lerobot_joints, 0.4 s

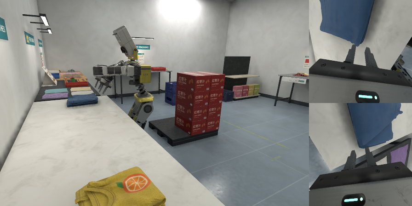R joints 99 89 -110 133 -109 53 -54, 387 -288 915, 46 23 -86, 85 16 50, 28. L joints 90 4 -100 121 -122 96 37, 341 -39 915, 51 0 -86, -85 -16 -50, 28. Torso joints 389. Base. Camera 315 1744 1295, -26 -93 -27, -96 27 1
{"right_j1.pos": 98.6, "right_j2.pos": 89.2, "right_j3.pos": -110.0, "right_j4.pos": 133.1, "right_j5.pos": -109.4, "right_j6.pos": 52.6, "right_j7.pos": -53.7, "right_grip.pos": 26, "left_j1.pos": 90.2, "left_j2.pos": 3.8, "left_j3.pos": -100.0, "left_j4.pos": 120.7, "left_j5.pos": -121.8, "left_j6.pos": 95.9, "left_j7.pos": 37.3, "left_grip.pos": 25, "t1.pos": 388.8, "forward.pos": 0.0, "left.pos": 0.0, "turn_left.pos": 0.0}

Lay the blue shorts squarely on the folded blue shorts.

{"right_j1.pos": 100.5, "right_j2.pos": 87.9, "right_j3.pos": -107.3, "right_j4.pos": 134.0, "right_j5.pos": -106.3, "right_j6.pos": 56.5, "right_j7.pos": -53.0, "right_grip.pos": 70, "left_j1.pos": 92.0, "left_j2.pos": 6.7, "left_j3.pos": -97.4, "left_j4.pos": 123.5, "left_j5.pos": -119.0, "left_j6.pos": 96.7, "left_j7.pos": 36.3, "left_grip.pos": 67, "t1.pos": 388.8, "forward.pos": -0.1, "left.pos": 0.0, "turn_left.pos": 0.0}
